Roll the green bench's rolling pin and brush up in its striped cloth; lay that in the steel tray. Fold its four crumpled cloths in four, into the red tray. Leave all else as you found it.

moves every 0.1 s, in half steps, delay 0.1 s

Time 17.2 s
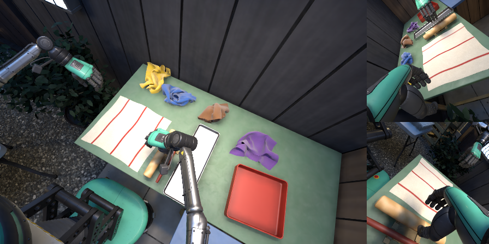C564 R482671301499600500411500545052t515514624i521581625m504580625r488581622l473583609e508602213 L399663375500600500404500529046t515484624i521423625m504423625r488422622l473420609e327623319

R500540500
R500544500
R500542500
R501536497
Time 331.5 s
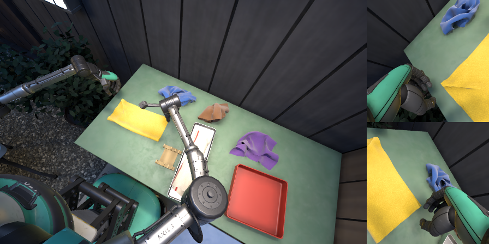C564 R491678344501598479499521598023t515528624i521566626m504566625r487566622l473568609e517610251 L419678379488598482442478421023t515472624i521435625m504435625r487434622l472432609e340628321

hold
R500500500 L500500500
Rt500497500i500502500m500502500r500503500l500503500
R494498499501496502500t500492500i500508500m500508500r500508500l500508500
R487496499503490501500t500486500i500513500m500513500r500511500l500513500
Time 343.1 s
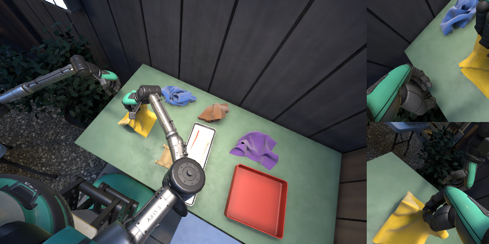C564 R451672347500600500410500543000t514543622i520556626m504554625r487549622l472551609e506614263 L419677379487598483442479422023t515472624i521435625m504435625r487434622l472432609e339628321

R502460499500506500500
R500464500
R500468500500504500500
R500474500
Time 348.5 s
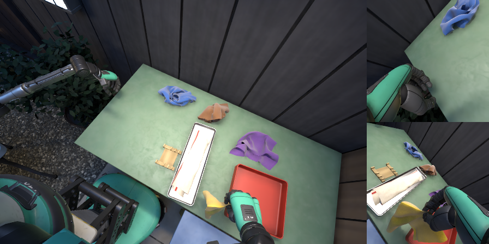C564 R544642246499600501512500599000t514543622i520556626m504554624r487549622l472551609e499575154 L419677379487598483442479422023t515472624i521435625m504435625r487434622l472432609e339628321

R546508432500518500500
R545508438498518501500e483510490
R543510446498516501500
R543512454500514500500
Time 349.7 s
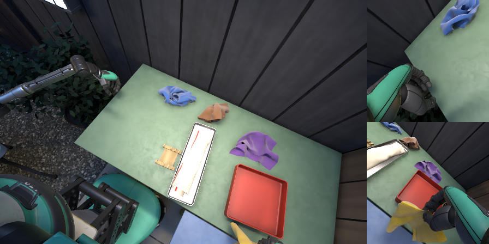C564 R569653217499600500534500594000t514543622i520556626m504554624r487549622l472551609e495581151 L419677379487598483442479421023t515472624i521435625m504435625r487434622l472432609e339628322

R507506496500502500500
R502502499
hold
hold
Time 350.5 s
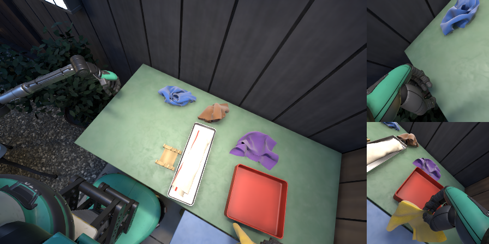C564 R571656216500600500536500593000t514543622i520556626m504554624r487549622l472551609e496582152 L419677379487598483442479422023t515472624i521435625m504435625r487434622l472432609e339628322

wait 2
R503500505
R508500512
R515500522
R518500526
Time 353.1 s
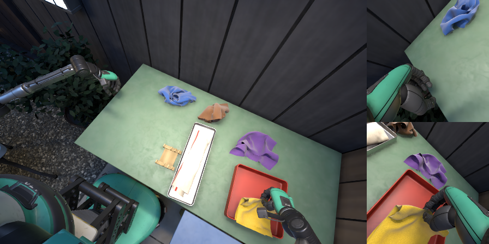C564 R589675252495599489536512593000t514543622i520556626m504554624r487549622l472551609e526590186 L419677379487598483442479421023t515472624i521435625m504435625r487434622l472432609e339628322

R512530533493500500500
R512530533494500502500
R511530531494500502500
R511530531494500502500
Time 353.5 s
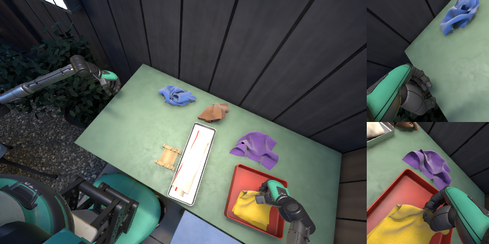C564 R591682259494599484535517592000t514543622i520556626m504554624r487549622l472551609e529594196 L419677379487598483442479421023t515472624i521435625m504435625r487434622l472432609e339628322

R510526529494500502500
R510524525496500501500
R508518519497500499500
R505512511497500499500
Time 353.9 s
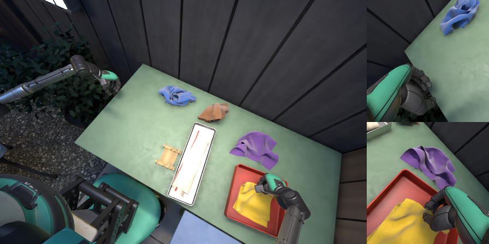C564 R593688265492598480535521591000t514543622i520556626m504554624r487549622l472551609e530599207 L419677379487598483442479421023t515472624i521435625m504435625r487434622l472432609e339628322

R502504506
hold
hold
hold
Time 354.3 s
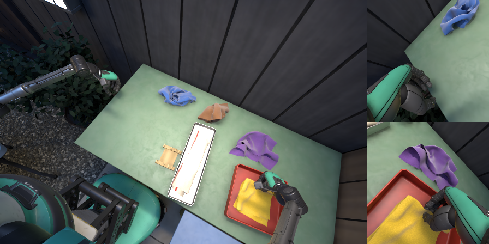C564 R594689266492597479535522591000t514543622i520556626m504554624r487549622l472551609e530600211 L419677379487598483442479422023t515472624i521435625m504435625r487434622l472432609e339628322

R501502502498500501500
R502506503494500502500
R503508505494500502500
R503508505494500502500
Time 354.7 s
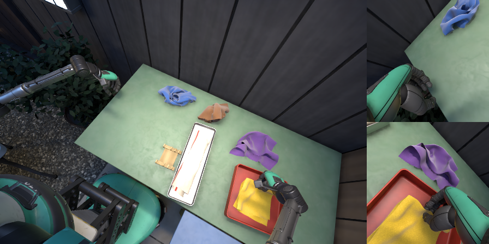C564 R594690267491597477535525590000t514543622i520556626m504554624r487549622l472551609e530601212 L419677379487598483442479421023t515472624i521435625m504435625r487434622l472432609e339628322

R501508504494500502500
R501508504494500502500
hold
hold
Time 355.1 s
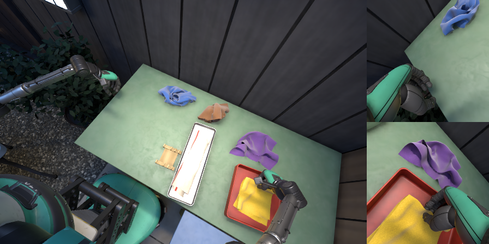C564 R595692267490596473535529589000t514543622i520556626m504554624r487549622l472551609e530603217 L419677379487598483442479421023t515472624i521435625m504435625r487434622l472432609e339628322

hold
R500496500
R501496502t502510496i500491497m500499499r500504500l499505500
R501494502t501495500i501503499m500507500r500513501l499511501
R501494502t501484503i501510500m500512501r500516500l500514500
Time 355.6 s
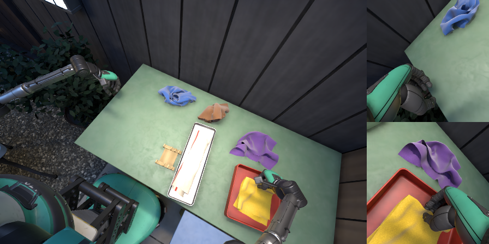C564 R595692268490596473535529589000t514543622i520556626m504554625r487550622l472552609e530603218 L419677379487598483442479422023t515472624i521435625m504435625r487434622l472432609e339628322

R501494502t500482503i500512500m500509501l501513500
R501494504m500510501r500507499
Rt500495500i500503500m500507500l500505500
Rm500506500
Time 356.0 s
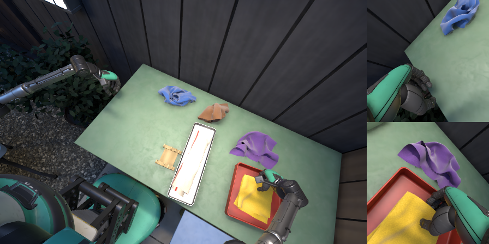C564 R595691268490596473535529589025t515527625i521567625m504565625r487566622l473568610e530603218 L419677379487598483442479422023t515472624i521435625m504435625r487434622l472432609e339628322

hold
Rm500501500
hold
Rm500499500
R501498502m500498500
R502494503
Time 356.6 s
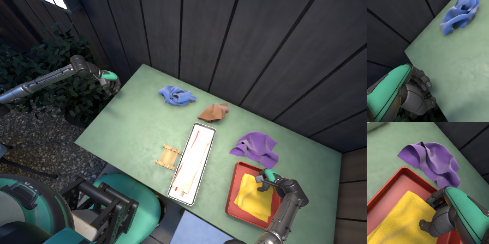C564 R595690268490596473535529589028t515526624i521567625m504570625r487568621l472570610e530603218 L419677379487598483442479421023t515472624i521435625m504435625r487434622l472432609e339628322

R502488506m500498500
R502482506503500501500
R501474504504498499500m500499500
R498464504508496497500
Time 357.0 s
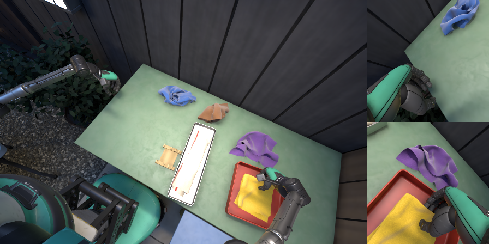C564 R595688270490596474535528590027t515526624i521567625m504568625r487568621l472570610e530602218 L419677379487598483442479422023t515472624i521435625m504435625r487434622l472432609e339628322

R492452506509494496500e507466457
R486446507512494497500e504464449
R481442508512494497500e501468448
R481442508512494497500
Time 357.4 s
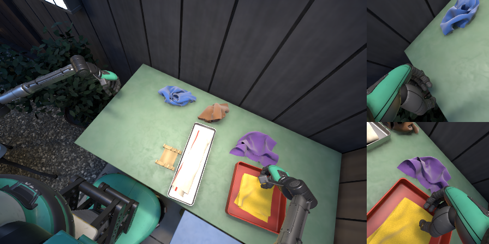C564 R594678271494598481531520593027t515526624i521567625m504568625r487568621l472570610e531596210 L419677379487598483442479422023t515472624i521435625m504435625r487434622l472432609e339628322

R485452506509494499500
R488466503506496501500
R494482502503498501500
hold
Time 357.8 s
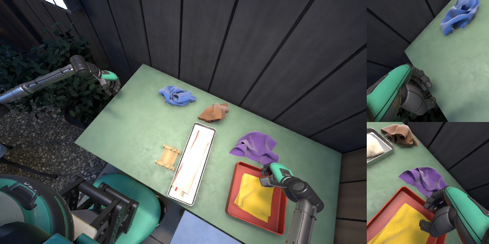C564 R591669273496599486528515595027t515526624i521567625m504568625r487568621l472570610e530592202 L419677379487598483442479422023t515472624i521435625m504435625r487434622l472432609e339628321

hold
R492500510502500496500t500497500i500503500m500503500r500504500l500503500
R485500520502500492500t500493500i500508500m500507500r500508500l500508500
R476500533503500486500t500493500i500507500m500507500
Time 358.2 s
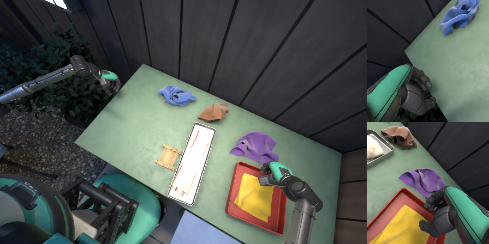C564 R590669274497599487529513595030t515524624i521569625m504569625r487570621l472572610e530592201 L419677379487598483442479422023t515472624i521435625m504435625r487434622l472432609e339628321

R469500543506498481500
R460504551509498477500
R454506558508498476500
R452508561506498474500
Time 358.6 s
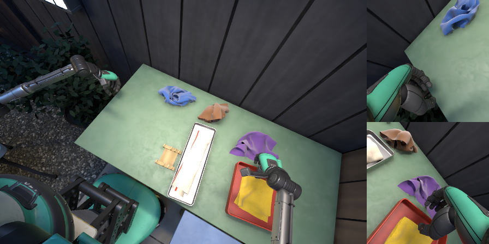C564 R584669283511599491529505596042t515519624i521575625m504575625r487575621l472578610e530591198 L419677379487598483442479422023t515472624i521435625m504435625r487434622l472432609e339628321

R455512562506500474500
R456522559505500475500
R459530557504500473500
R463534552503500476500
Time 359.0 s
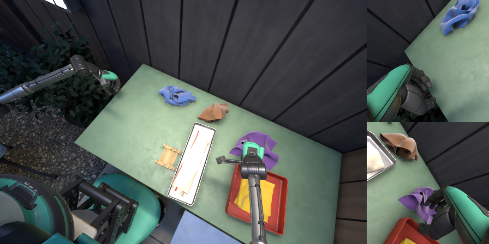C564 R575673296529596494529497596042t515519624i521575625m504575625r487575621l472578610e530592201 L419677379487598483442479421023t515472624i521435625m504435625r487434622l472432609e339628321

R469532543503502479500e504514541
R476528533502502484500
R484518523502500489500
R492510510501500494500
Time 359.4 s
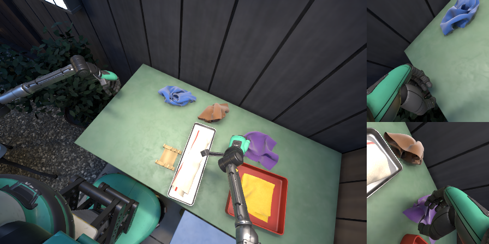C564 R569679305541591495529492595042t515519624i521575625m504575625r487575621l472578610e531596209 L419677379487598483442479422023t515472624i521435625m504435625r487434622l472432609e339628322

hold
hold
R503506501
R502514503
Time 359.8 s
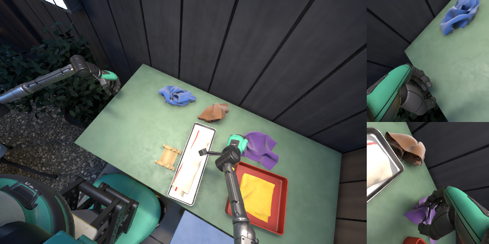C564 R569680305543590496529491595042t515519624i521575625m504575625r487575621l472578610e531597211 L419677379487598483442479421023t515472624i521435625m504435625r487434622l472432609e339628322

R501522504
R501528504499500498500
R504532502497500499500
R502534503
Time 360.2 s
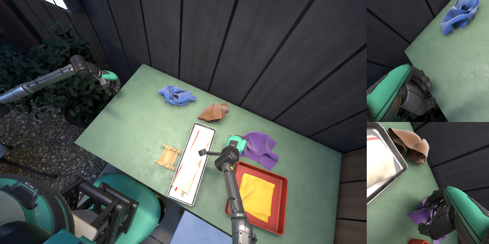C564 R569685306543590495528492596042t515519624i521575625m504575625r487575621l472578610e531598213 L419677379487598483442479421023t515472624i521435625m504435625r487434622l472432609e339628322

R502534503498500501500
R502530503
R503526501497500499500
R503520501
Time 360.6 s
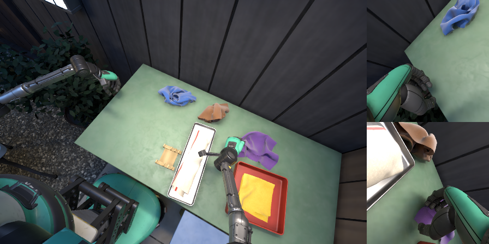C564 R570692307542590494529493596042t515519624i521575625m504575625r487575621l472578610e530601217 L419677379487598483442479422023t515472624i521435625m504435625r487434622l472432609e339628322

R502514499
R500508500
R500504500
hold
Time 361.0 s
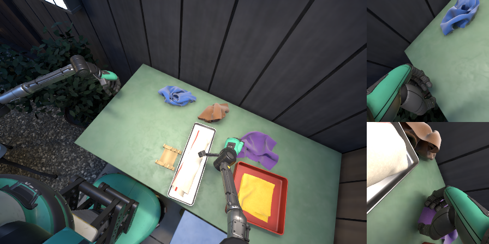C564 R570695307542590493528494596042t515519624i521575625m504575625r487575621l472578610e530603219 L419677379487598483442479422023t515472624i521435625m504435625r487434622l472432609e339628322

hold
Rt500506500i500495500m500495500r500495500l500497500
hold
Ri500495500m500495500r500495500
Rt500504500i500494500m500495500r500495500l500497500
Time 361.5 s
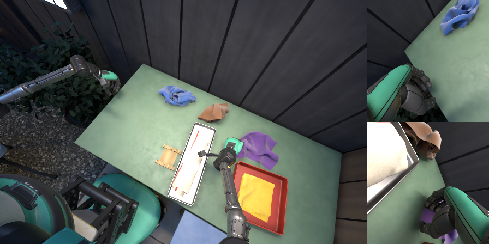C564 R570695307543590493528494596033t515523624i521571626m504571625r487571621l472575610e530603219 L419677379487598483442479421023t515472624i521435625m504435625r487434622l472432609e339628322

R502502499t500504500i500494500m500495500r500495500l500496500
Rt500504500i500494500m500495500r500495500
Rt500504500i500493500m500495500r500495500l500496500
Rt500504500i500493499m500495500r500495500l500495500
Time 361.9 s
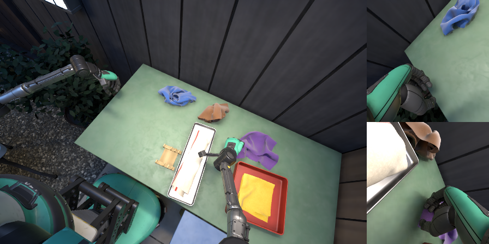C564 R570695307543590493528494596023t515528624i521566626m504565625r487565621l472571610e530603219 L419677379487598483442479421023t515472624i521435625m504435625r487434622l472432609e339628322

Rt500504500i500492499m500495500r500495500l500495500
Rt500504500i500493499m500495500r500495500l500494500
Rt500504500m500495500r500495500l500494500
Rt500504500i500494500m500495500r500495500l500494500
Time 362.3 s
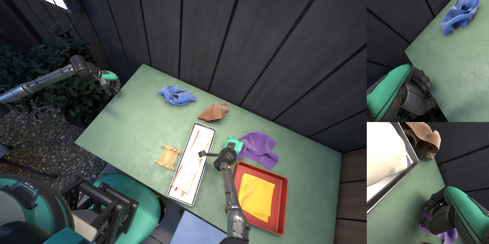C564 R570695307543590493528494596012t515532624i521559625m504559625r487559622l472564610e530603219 L419677379487598483442479422023t515472624i521435625m504435625r487434622l472432609e339628322

R499502498498500501500t500504500i500495500m500495500r500495500l500494499
Rt500505500i500494500m500495500r500495500l500494499
Rt500505500i500493499m500495500r500495500l500494500
Rt500505500i500493499m500494500r500495500
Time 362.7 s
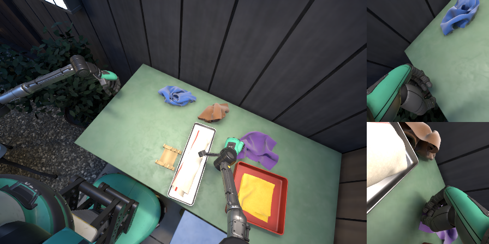C564 R570694307542590493528494596001t515538624i521555626m504552626r487552622l472557609e530603219 L419677379487598483442479422023t515472624i521435625m504435625r487434622l472432609e339628322

Rt500505500i500493498m500495500r500495500l500495500
Rt500506500l500494500
Rt500506499
Rt500507499i500497499
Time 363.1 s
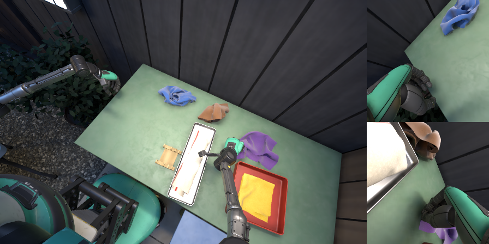C564 R570694307542590493529494596000t515540626i521551626m504548626r487547622l472550610e530603219 L419677379487598483442479422023t515472624i521435625m504435625r487434622l472432609e339628322

Rt500507497i500495498m500497498
Rt501511496i500493498m500496498
Rt501512495i499492497
hold
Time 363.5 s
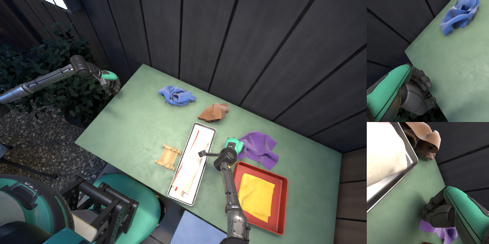C564 R570694307542590493529494596000t515542625i522551626m504547626r487547622l472549609e530603219 L419677379487598483442479422023t515472624i521435625m504435625r487434622l472432609e339628322

R497502499m501496498
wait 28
R500500500
R500496500t502517494i499489496m500495497
R500492500t503522491i499487495m500493497
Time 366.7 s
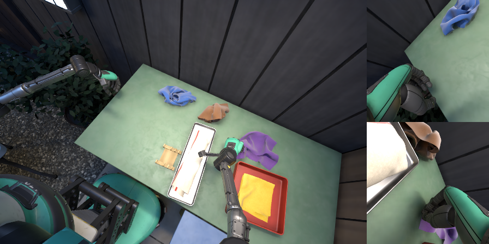C564 R570694307542590493528494596000t515543624i521551626m504547626r487547622l472549609e530603219 L419677379487598483442479422023t515472624i521435625m504435625r487434622l472432609e339628322

R500486500i499486494m501493496
R498480501
R498474501m501494496
R498472501
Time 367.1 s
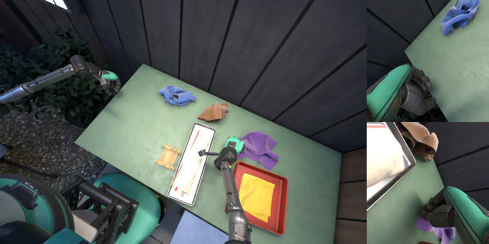C564 R570691307542590493528494596000t515544624i522551626m505547626r487547622l472549609e530602218 L419677379487598483442479422023t515472624i521435625m504435625r487434622l472432609e339628322

R500474500t502521491
R498478501t500499500i499499499m500504500r500504500l500504500
R500482500
R498486501t500503499i498496499m500502500
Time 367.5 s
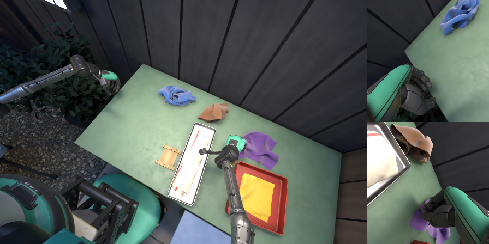C564 R570686307542590493528494596000t515543624i522552626m504549625r487549622l473550609e530600216 L419677379487598483442479422023t515472624i521435625m504435625r487434622l472432609e339628322

Rt502517493i498489496m500497498
Rm500496498
Rt502512496i499491497m500497499
Rt502512495i499491496m500497498
Rt502509497i499492497m501498499
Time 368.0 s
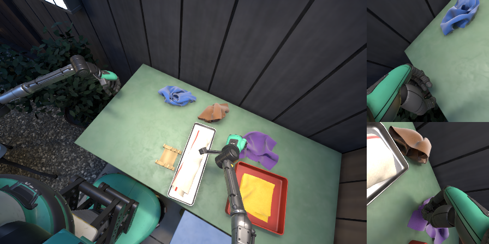C564 R570685307542590493528494596000t514545624i521553626m504549625r487551622l472553609e531599215 L419677379487598483442479422023t515472624i521435625m504435625r487434622l472432609e339628322

Rt501507497i499493497m501499499
Rt502512495i499490496m501497498
Rt502514495
Rt502517493i499488495m500496498
hold
Rt502514494i498489496
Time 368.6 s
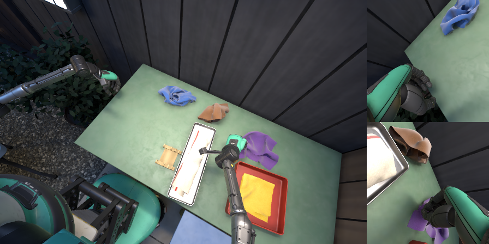C564 R570685307542590493528494596000t514546623i522552626m504550625r487551622l472553609e531599215 L419677379487598483442479422023t515472624i521435625m504435625r487434622l472432609e339628322

hold
Rt502513495
Rt502511496i499489496m500497499
Ri500490496
Rt502510496
Rt502509497i499492497m501498499
Rt502510496i499491497m501497498
Rt502511496
Rt502511496
Rt501510496
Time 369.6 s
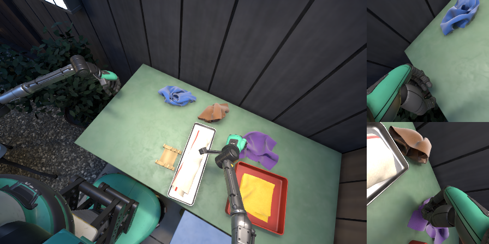C564 R570685307542590493528494596000t515546624i522552626m504550625r487551622l472553609e531599215 L419677379487598483442479422023t515472624i521435625m504435625r487434622l472432609e339628322

Rt501509497i498492497
hold
Rt501509496
Rm500498499
Rt502510496i499491497m500497499
Rt502513495i499489496m500497498
Rt502512495i499490496
Rt502510497i499492497m500498499
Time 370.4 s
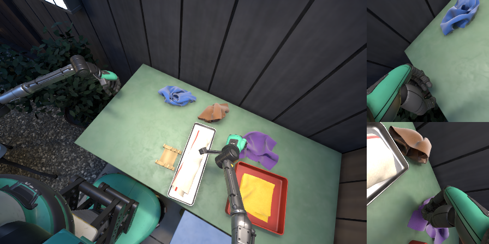C564 R570685307542590493528494596000t515546624i522552626m504550625r487551622l472553609e531599215 L419677379487598483442479422023t515472624i521435625m504435625r487434622l472432609e339628322

Rt502512495i498491496m500497499
Rt502513495i498489496
Rt502511495i498490496
Ri499490496
Rt502509496i499491496
Rt503513495i499489496
